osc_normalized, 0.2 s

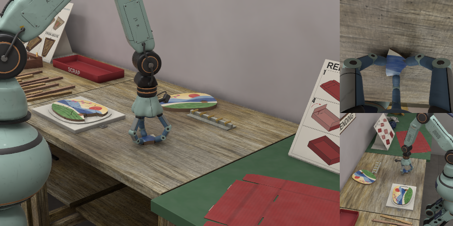R 362 -112 7, 0 0 -100, -33 -94 0, 44, tips 0 -31 133, 26 15 133, -26 14 133. Base. Camera -548 -1307 660, 60 72 -35, 77 -64 1

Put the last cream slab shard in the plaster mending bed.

[0.000, 0.000, 0.000, 0.000, 0.000, 0.000, 0.60, 0.000, 0.023, -0.014, -0.016, -0.007, -0.013, 0.018, -0.012, -0.008, 0.000, 0.000, 0.000]
